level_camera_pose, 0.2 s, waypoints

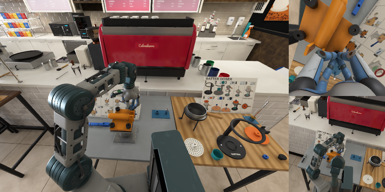R -82 509 511, 0 100 0, 30 -1 95, 6, tips 0 -12 157, 12 0 157, 0 12 157, -13 0 157. Base. Head -98 39. Camera 723, 0 63 77, 100 0 0
R479627378500600500530499595006t500500500i500500500m500500500r500500500 B500500500 E500500

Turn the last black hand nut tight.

R479629378500600500570500571000t500509495i486500492m500486492r515500492
